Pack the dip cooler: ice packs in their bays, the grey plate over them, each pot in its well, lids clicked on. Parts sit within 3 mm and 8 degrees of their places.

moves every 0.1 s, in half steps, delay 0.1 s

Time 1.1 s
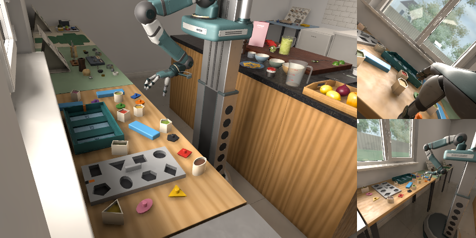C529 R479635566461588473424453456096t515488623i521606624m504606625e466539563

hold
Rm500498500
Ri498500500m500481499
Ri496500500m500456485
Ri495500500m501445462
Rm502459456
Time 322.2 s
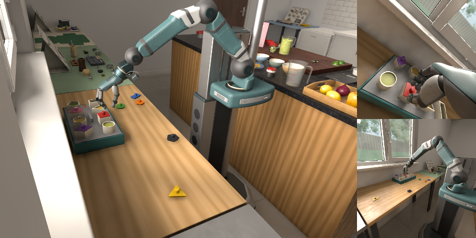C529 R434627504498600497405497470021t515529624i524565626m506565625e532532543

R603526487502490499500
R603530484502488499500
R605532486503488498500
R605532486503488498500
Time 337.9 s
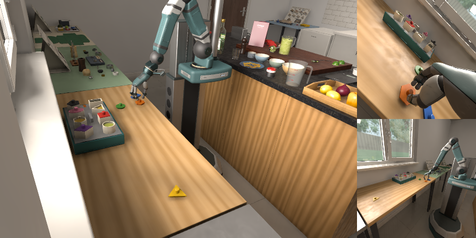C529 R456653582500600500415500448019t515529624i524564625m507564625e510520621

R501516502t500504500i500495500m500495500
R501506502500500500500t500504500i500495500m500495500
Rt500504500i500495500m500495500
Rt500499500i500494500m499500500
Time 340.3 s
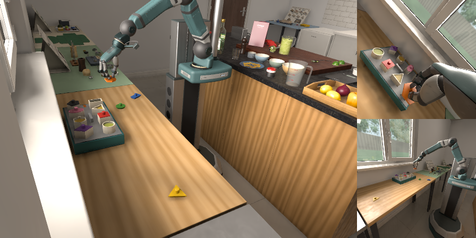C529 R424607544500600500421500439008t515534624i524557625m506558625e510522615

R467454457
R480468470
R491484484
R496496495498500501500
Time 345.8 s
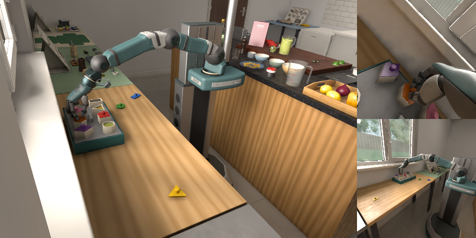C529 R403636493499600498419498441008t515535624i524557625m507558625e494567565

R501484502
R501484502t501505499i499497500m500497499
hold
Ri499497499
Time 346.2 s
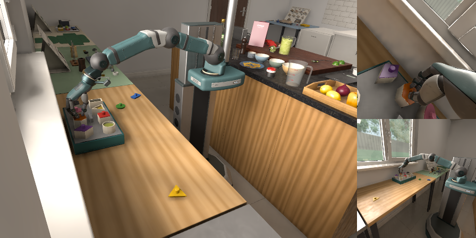C529 R403634493499600498419499441008t515534624i524557625m507558626e494566566

Rt501506498
R500500500
R500508500
R500516500t500504499
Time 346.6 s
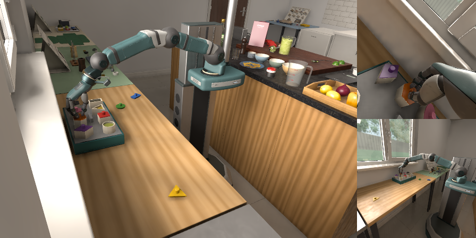C529 R403634493499600498419498441008t515534624i523557625m507558626e494566566

R500512500t500501500i500499500m500499500
Rt500499500i500501500m500501500
Rt500497500i500503500m500504500
Rt500495500i500505500m500506500
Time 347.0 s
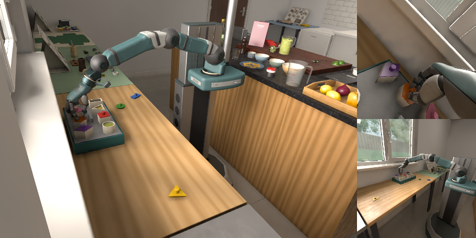C529 R403636493499600498419498441010t515533625i524558626m507558626e494567566

Rt500495500i500507500m500506500
Rt500495500i500505500
Rt500496500i500502500m500501500
Rt500497500
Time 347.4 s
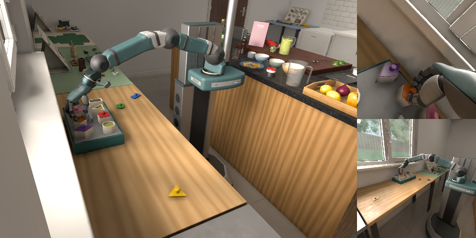C529 R403636493499600498419498441021t515529624i524564626m507565626e494567566

hold
R500498500
R502480499
R506458498t500501500i500499500m500499499
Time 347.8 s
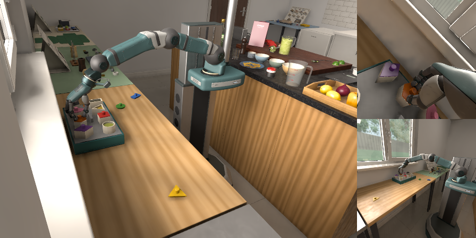C529 R403636493499600499419499441023t515526624i524564626m507565626e494567566

R528438491500496500500t500506499i500497499m500497499
R554428482500494500500t500503500i500500499m499500500
R572428473500490500500t500501500i500502500m500501500
R581436471502488499500t500498501m500503501
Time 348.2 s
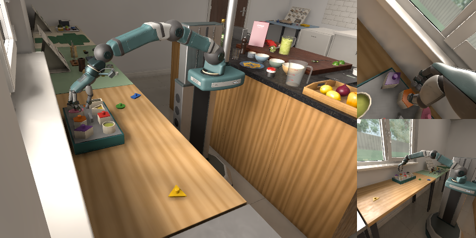C529 R410623490499600498421498439018t515530624i524563625m506563625e498558566

R586440467502488499500i500503500m500503500
R586442467502488499500t500498500i500502500m500502500
R586442467502486499500
R583446470502486499500
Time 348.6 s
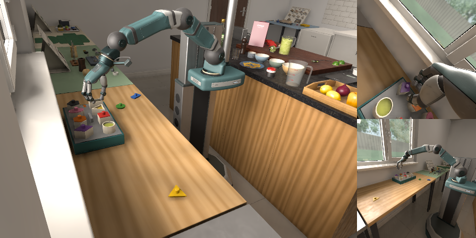C529 R428610483499600499427499432024t515528624i524566625m506566625e509544567

R565456476502490499500
R544470482502494499500
R523486490
hold
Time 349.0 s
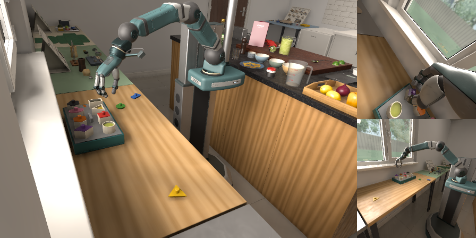C529 R440602479500600499432499427024t515527624i524566625m506566625e516537568

R503500498500500500500
hold
B501500500
B508500500
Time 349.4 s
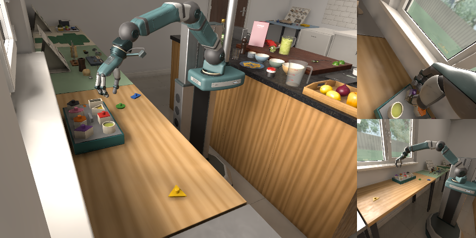C529 R441601479500600499432500427024t515527624i524566625m506566625e517537568

B520500500
B534500500
B546500499
B555500499
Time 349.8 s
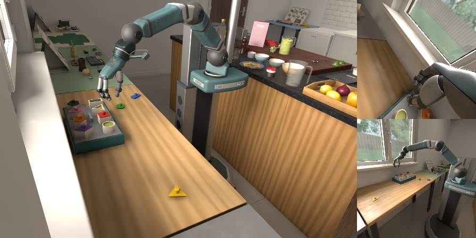C529 R446601469500600499432500426024t515527624i524566625m506566625e520537560

B560500500
B561500501
B559500501
B553500500
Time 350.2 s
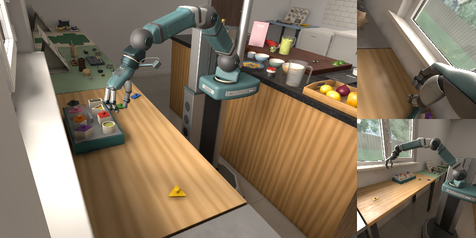C529 R457602446500600499432500426024t515527624i524566625m506566625e531537538

B544500500
B532500500
B518500500
hold
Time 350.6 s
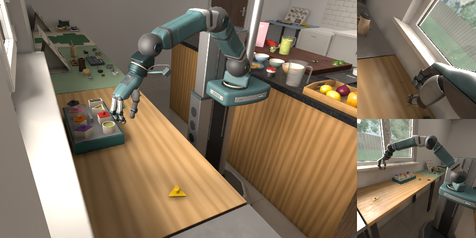C529 R465602431500600500432500426024t515527624i524566625m506566625e540537521

hold
hold
hold
R514514492500498500500 B500500500
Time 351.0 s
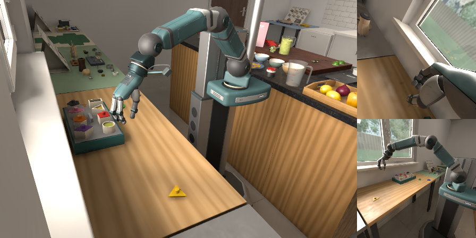C529 R465601431500600499432500426024t515527624i524566625m506566625e540537520

R529530488500494500500
R549550478500492500500
R563566470500490500500
R569574468500488500500
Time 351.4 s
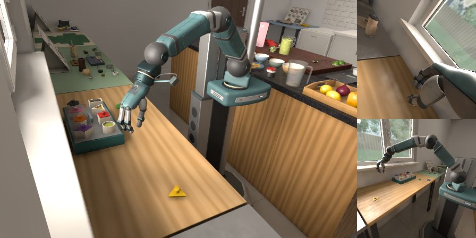C529 R472609427500600499436500424024t515527624i524566625m506566625e542537519

R570574467500486500500
R573574464500486500500
R573576464500486500500
R572576465500488500500
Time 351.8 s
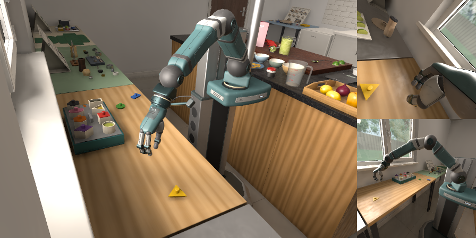C529 R487626420500600500444500417024t515527624i524566625m506566625e546538514

R573576467500488500500
R572574465500488500500
R567572469500488500500
R549560478500492500500
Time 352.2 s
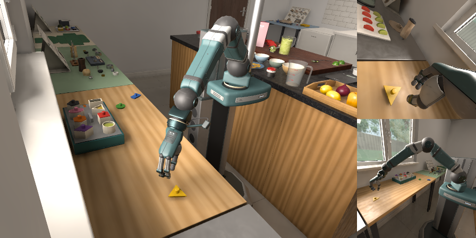C529 R502642413500600500452500413024t515527624i524566625m506566625e549544507

R530544487500494500500
R515522493
hold
R502500499
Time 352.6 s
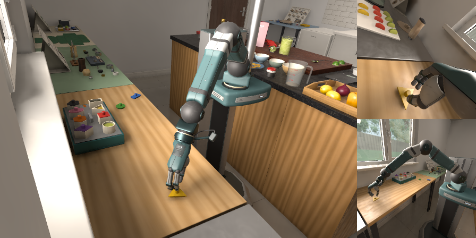C529 R507650410500600500455500411024t515527624i524566625m506566625e550548503

hold
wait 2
R500512500
R500524500t500505500i500496500m500495500
R500530500
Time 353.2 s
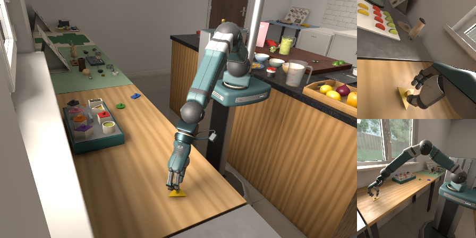C529 R507651410500600500455500411024t515527624i524566625m506566625e550549502

R498526501t500505500i500496500m500495500
R500516503t500504500i500496500m500495500
R500506500t500504500i500496500m500495500
Rt500504500i500495500m500495500
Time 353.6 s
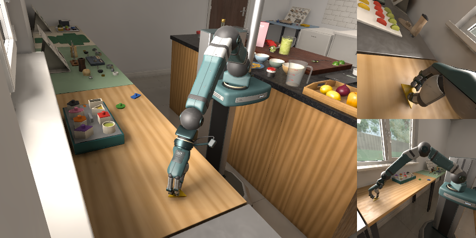C529 R507656410500600500455500411014t515533624i524562625m506560625e549551501

Rt500499500i500495500m500499500
Ri500495500
Rt500504499i500499500m500497499
Rt501510498i499499499m500495498
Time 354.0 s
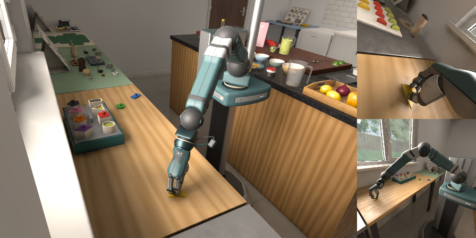C529 R507656410500600500455500411010t515532625i524557626m506558626e549551501

R500498500t501507498i499501499m500497499
R497482500t501507498i499499499
R494462499500502500500t500506498
R486436498i500497499m500496498
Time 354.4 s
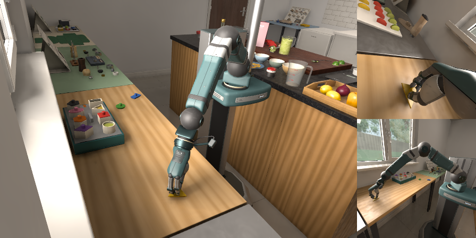C529 R507655410500600500455500411009t516534624i523559625m507558626e549551501

R476418495500504500500
R470408493500504500500
R467406493500504500500
R465406494500504500500t500507498
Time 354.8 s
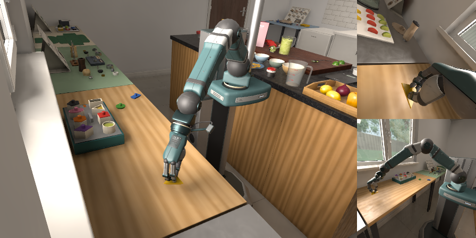C529 R502639409500600500453500412008t516534624i524558625m507557625e550545505

R464406495500504500500
R462408493500504500500
R464408492500504500500
R465410494500504500500i499497499m499496498
